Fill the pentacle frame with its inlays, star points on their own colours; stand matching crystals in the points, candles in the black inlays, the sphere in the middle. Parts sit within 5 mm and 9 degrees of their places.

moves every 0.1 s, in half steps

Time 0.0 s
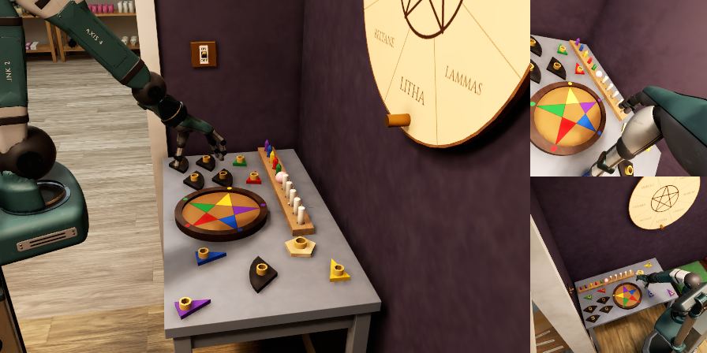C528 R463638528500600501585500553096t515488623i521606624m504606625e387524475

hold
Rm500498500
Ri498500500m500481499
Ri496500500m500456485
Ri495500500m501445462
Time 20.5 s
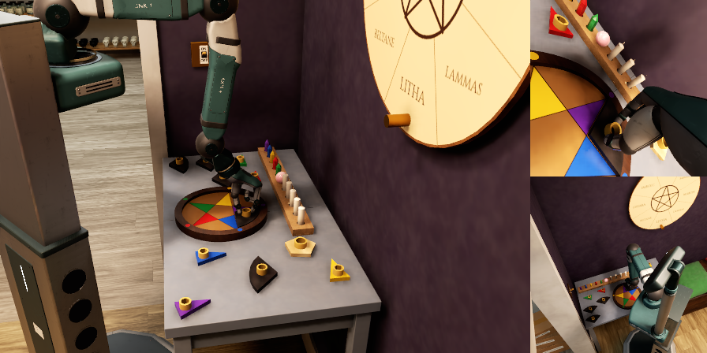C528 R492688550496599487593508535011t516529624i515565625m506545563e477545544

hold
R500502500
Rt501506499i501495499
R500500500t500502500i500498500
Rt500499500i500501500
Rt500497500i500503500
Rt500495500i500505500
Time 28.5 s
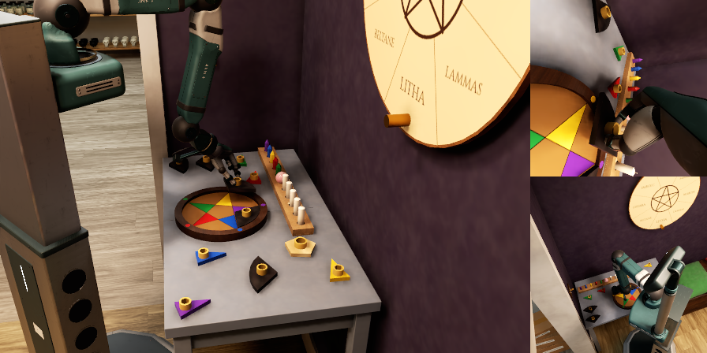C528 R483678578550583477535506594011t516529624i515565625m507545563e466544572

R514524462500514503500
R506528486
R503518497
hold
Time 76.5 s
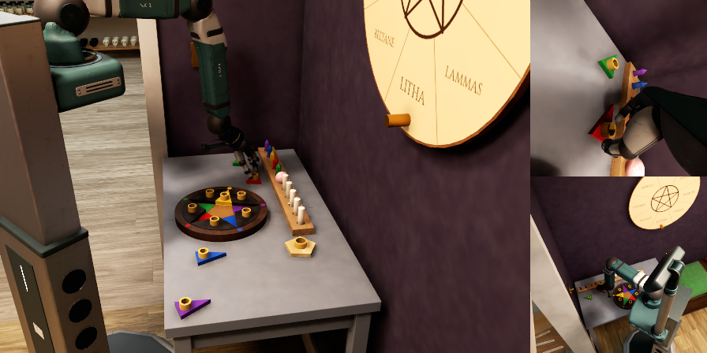C528 R495689613538591482531506595023t515521624i515573625m507544574e458552583

R500514500
R500506500i500496500
Rt500503500i500496500
Rt500503500i500496500
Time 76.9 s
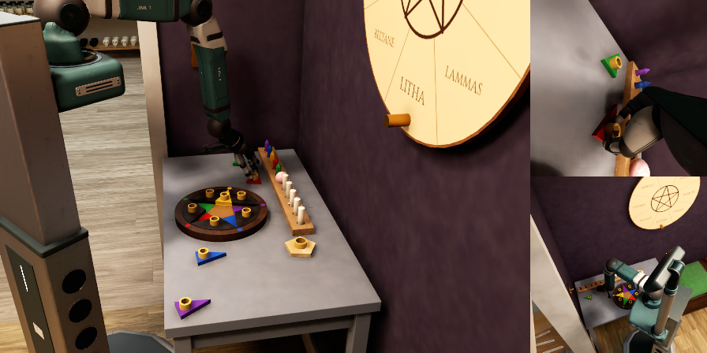C528 R495691613538591482531505595016t516525624i515569625m507544574e457554583

Ri500496500
R499502499500500500500t500498500i500495500
Ri500495500
Ri501495500
hold
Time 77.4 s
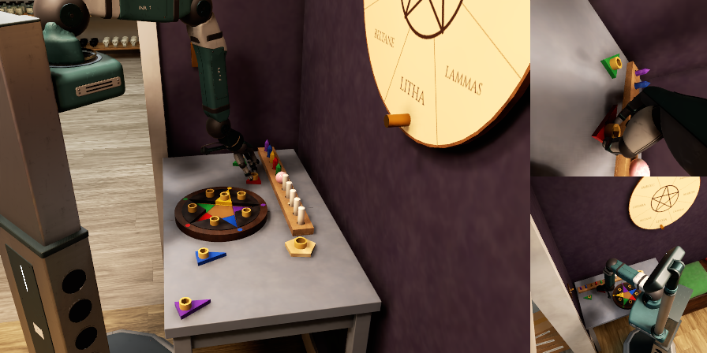C528 R495691613539591483531505595015t515524624i515564626m507544574e457554583

Rt500504500i501496499
Rt500508499i501492498m500500497
hold
Rt500508499i501492498m500500497
Ri501492498m500500497
Rm500500497
Rt501508498m500500497
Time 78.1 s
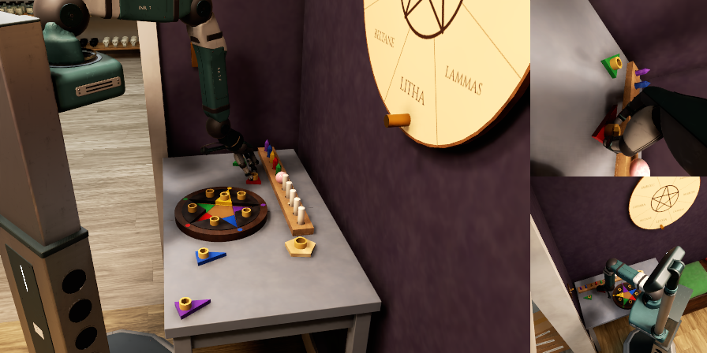C528 R495691613538591482531505595013t515526624i515563625m507544569e457554583

hold
R504500499502512509500m500500497
R507498499508526520500
R507498499514538527500t500506499i501493498m500500497
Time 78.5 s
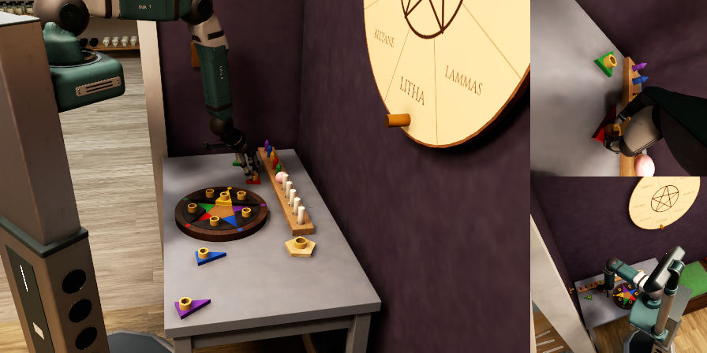C528 R495691613527595482543505590013t515526624i515563625m507544565e458553583

R509498498517548530500t501504499i501496499
R509498498520552531500m499500500
R507500496523554528500m499500502
R506500495520548522500m500500503
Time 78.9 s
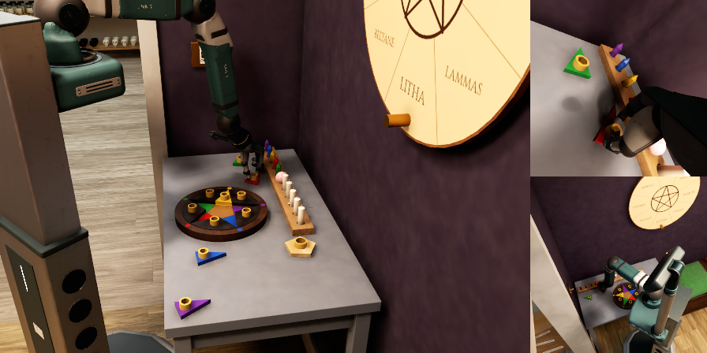C528 R496691613500600492573505568013t515526624i516563625m506544565e460552581

R504498496518540516500
R503486497511524509500
R501472499
R499460499500502500500
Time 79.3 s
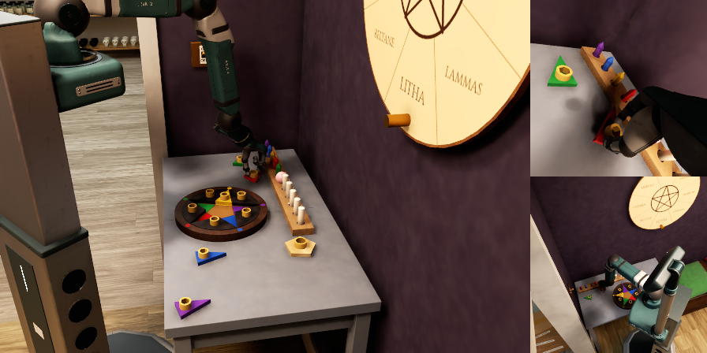C528 R496688612494600500582505557013t515526624i516563625m507544567e461549580

R497452494
R488440473500504500500
R474434445500506500500
R465452424501514504500
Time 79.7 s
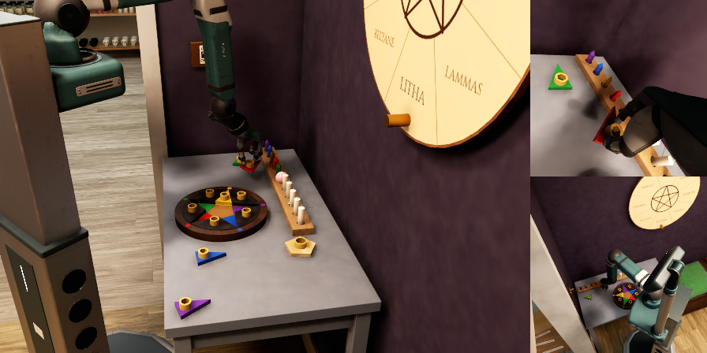C528 R492675604494600500584505554013t515526624i516563625m507544567e461536577

R462478415502524511500t500506499i500494498
R470496427505538520500i501493498m500500499
R481502444509548527500t501507499
R486502453510556532500t501508498i501492498m500500498
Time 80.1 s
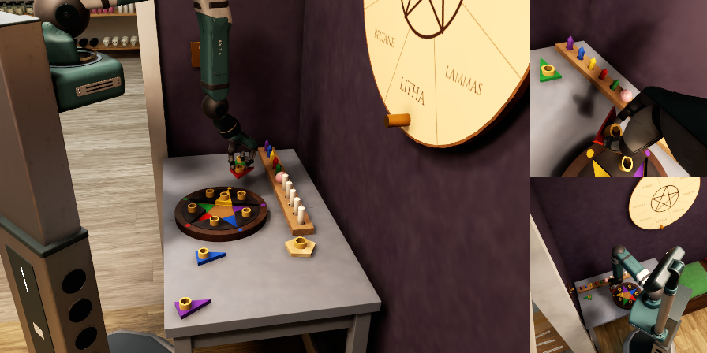C528 R485673590479597510595518527013t515526624i516563625m507544566e464530571

R488502457509558533500m500501497
R489502459507558531500
R490502460506558530500
R489502461505558528500t500507499i501493498
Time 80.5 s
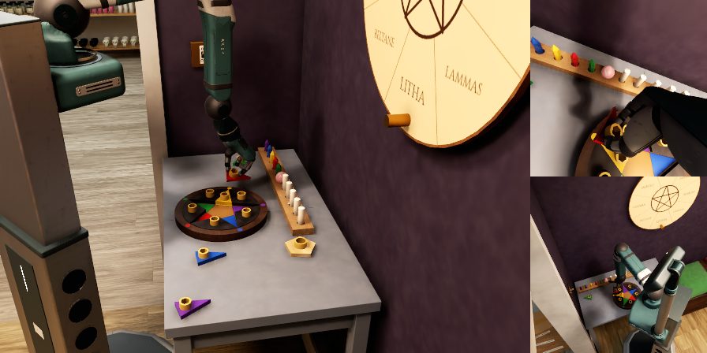C528 R482674583466590528591539486013t516526624i515563625m507545564e466528566

R487500463503560527500i501492498
R487500463500560527500
R487502463499560525500t501506499i501493499
R486502464498562524500t501507498i501493498
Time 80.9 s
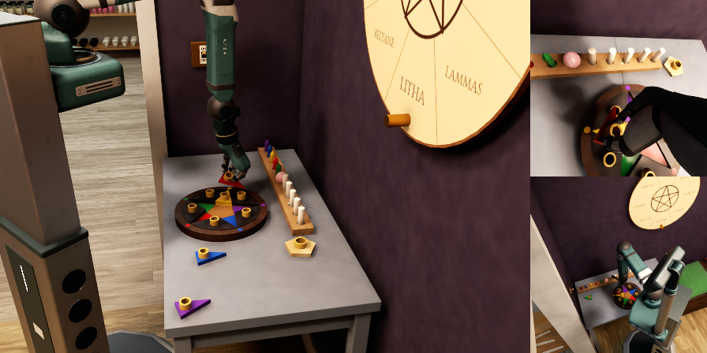C528 R479674576466582545567555450013t515526624i515563626m507545563e468527561

R484500465496562525500t501506499
R484500468495562524500t500507499
R484500468492560521500i501492498
R483500470491560522500t500508498
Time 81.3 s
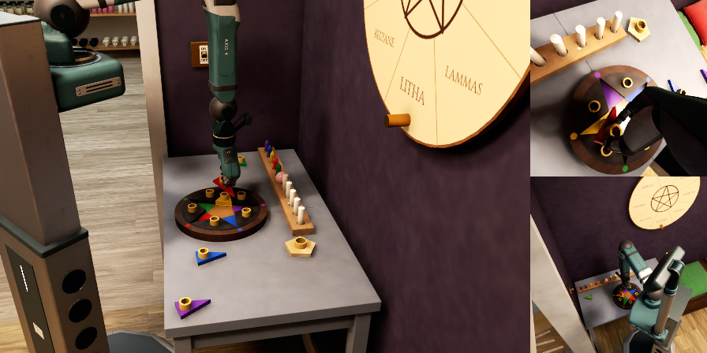C528 R476674569476580555526560425013t515526624i515563625m507545563e470527558

R483498472488562522500t501507498i501493498
R483498472485562522500t501508498i501492498
R483498472484560521500
R481500474479558519500
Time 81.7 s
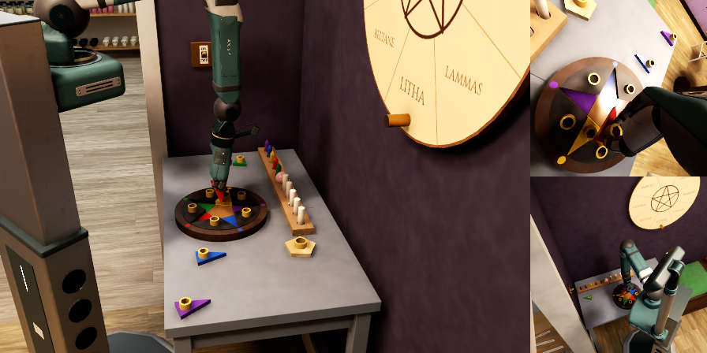C528 R473673562489584554480551416013t515526624i515563625m507545563e470527555

R481498474477558519500m500500499
R480498472475558517500
R480498472472558517500
R480504472470558517500
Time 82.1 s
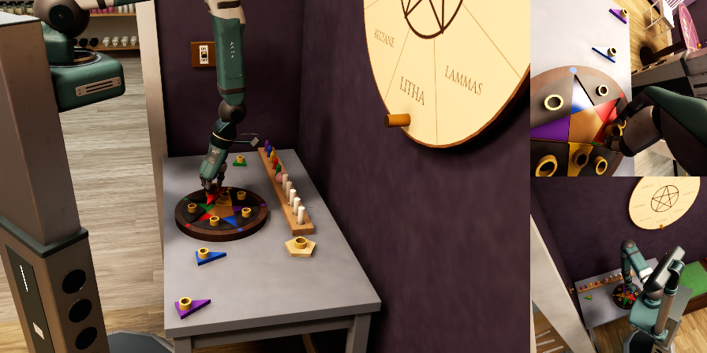C528 R469673555499592539439530427013t515526624i515563626m507545563e471528554

R483510472468556516500
R484520477467550514500
R487532482468546513500
R493536490477530508500
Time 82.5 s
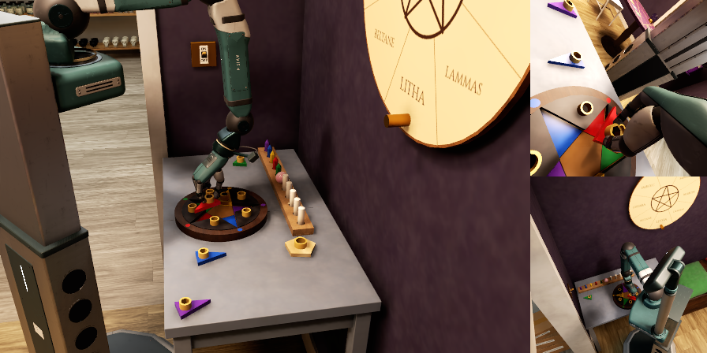C528 R466679550500599517414508450013t515526624i515563626m507545562e473536554

R497534497487514504500
R497522500t500505499i501494498m500500501
R500508500t500503499i501496499m500499502
R501500499500500500500m500499503
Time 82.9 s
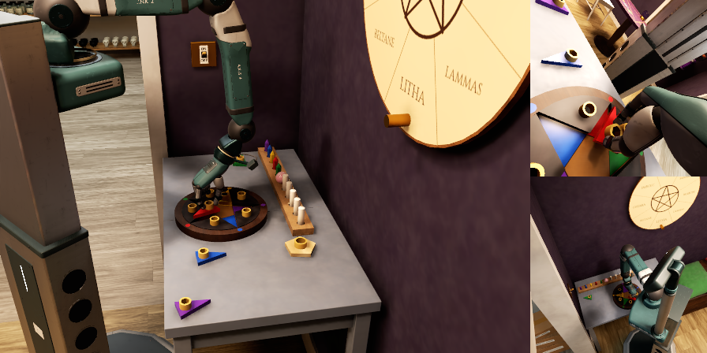C528 R466683549499599513412505453013t515526624i515563625m507544564e474542554

Rm500499503
R500500500m500500503
R501506501500500503500
R503512500498500504500
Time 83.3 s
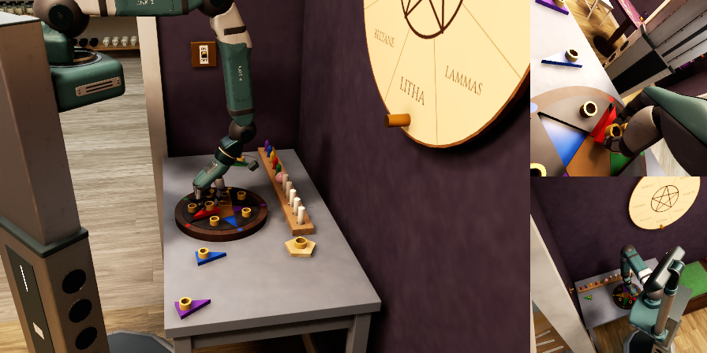C528 R466684549497599513412504453013t515526624i516563625m507544567e474543554

R501514499498500504500
R500516497
R500516500
R500514500
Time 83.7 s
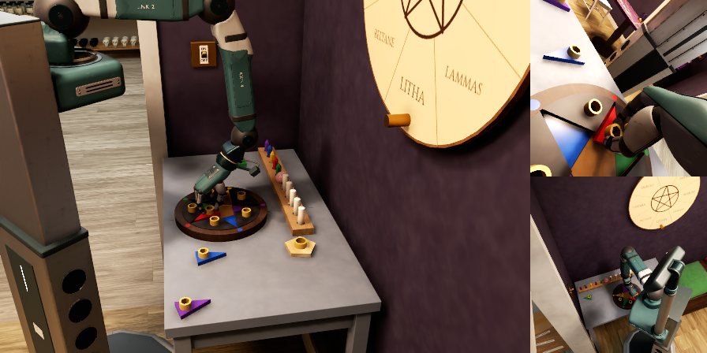C528 R466687549496599513412502453013t515526624i516563625m507544567e474547554

R496508496500500500500
R492502491501500501500
R489502488
R489502488503500500500
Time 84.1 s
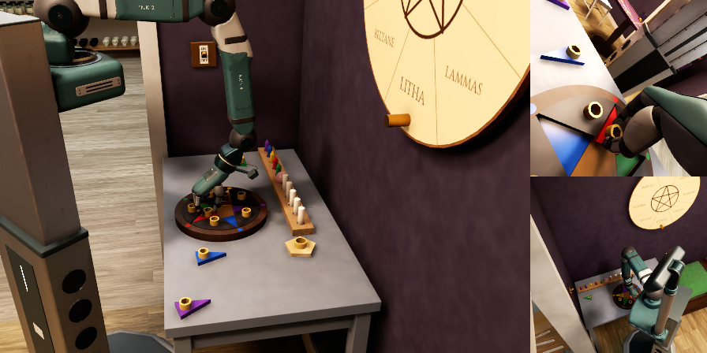C528 R464688547495599514412502453014t515524624i516562625m507544567e475548553

R493500493
Rt501507499
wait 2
Rt500503500i500498500
Rt500501500i500499500
R499500499t500498500i500502500
Rt500496500i500504500
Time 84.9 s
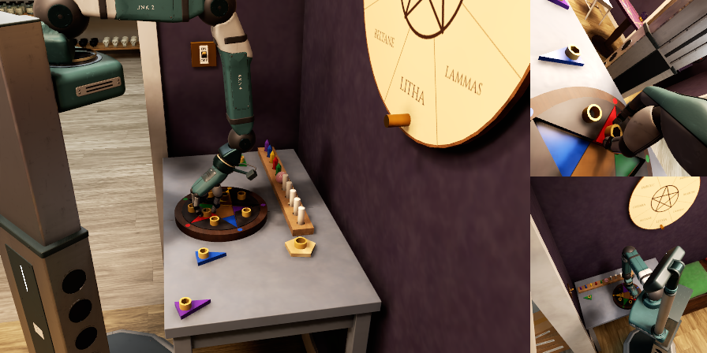C528 R464688547495599514412503453015t515524624i516563626m507544567e475548552

R500500500t500496500i500504500
hold
Rt500501500i500502500
hold
Ri500501500
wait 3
R499500499
hold
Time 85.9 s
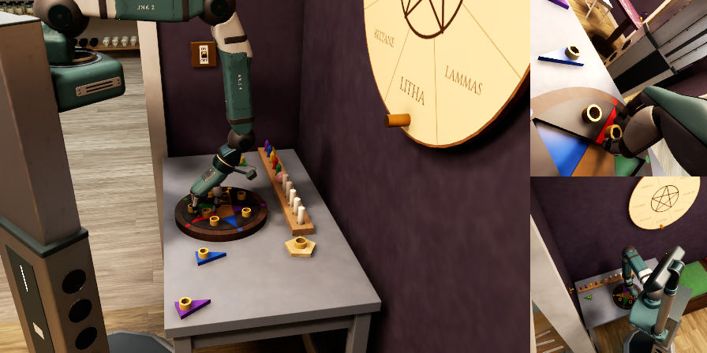C528 R464688547495599514412503453018t515522624i516567625m507544567e475548552

hold
hold
R500482500
R503464503500498500500t500498500i500506500m500500501
R508460517506488497500m500499504
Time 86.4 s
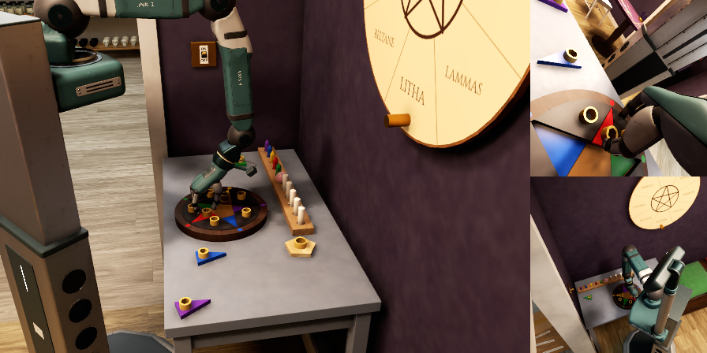C528 R464684547495599515412503453019t515522624i516569625m507544567e475544552

R513466537513476493500m499499505
R522480562520460487500i499502500m499500505
R529494582526450484500
R532500588528444483500
